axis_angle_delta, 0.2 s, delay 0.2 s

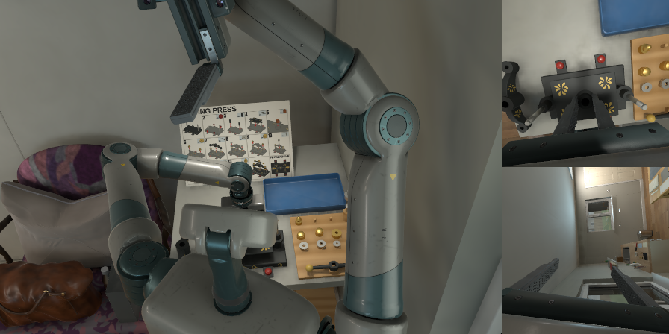R -1 -6 1904, -93 -35 9, 0 -25 -97, 128. L 505 276 943, -1 0 -100, 53 -85 0, 34. Base. Camera -316 -307 2119, 63 41 -66, 49 -87 -7

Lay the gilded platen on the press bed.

right position: -0.1 0.0 0.0
left position: -0.1 0.0 -3.5; rotation: 0.82 0.52 -0.25 0.1; gripper: 2.4
base: 0.0 0.0 0.0
